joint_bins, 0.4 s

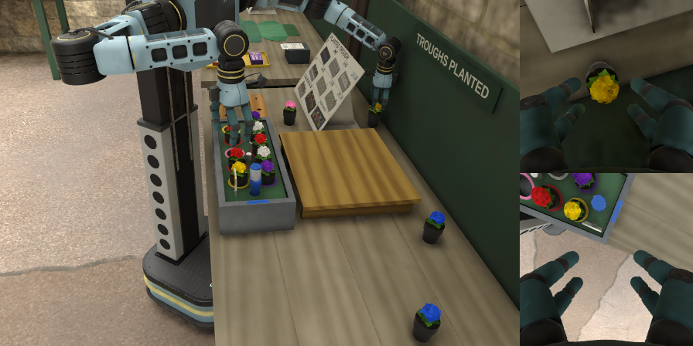R joints 109 82 -102 130 -84 94 -103, 362 -298 327, 0 0 -100, 87 -48 0, 62, tips 18 -39 131, 19 39 131, -19 39 131, -19 -39 131. L joints 69 56 -93 57 -97 70 116, 502 505 106, -5 13 -99, -38 91 14, 55, tips 18 35 131, 19 -36 131, -19 -36 131, -19 36 131. Torso joints 822. Base. Camera 868 -1057 862, -40 71 -59, 86 50 2

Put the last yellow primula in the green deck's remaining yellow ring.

128 128 128 128 128 128 128 141 128 128 128 128 128 128 128 128 128 128 128 128 113 111 129 101 132 114 119 95 128 123 128 128 132 128 128 132 128 128 124 128 128 128 128 128
